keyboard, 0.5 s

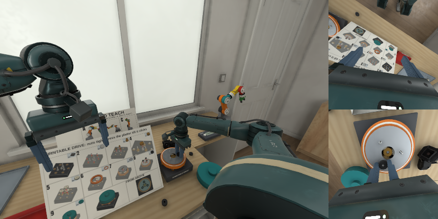R 81 482 501, 0 100 1, -55 -1 84, 24. L -210 218 234, 0 100 0, -74 0 -68, 110. Base. Camera 574, 0 40 91, 100 0 0

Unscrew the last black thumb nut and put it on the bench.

R> w1 q64 l1 x5
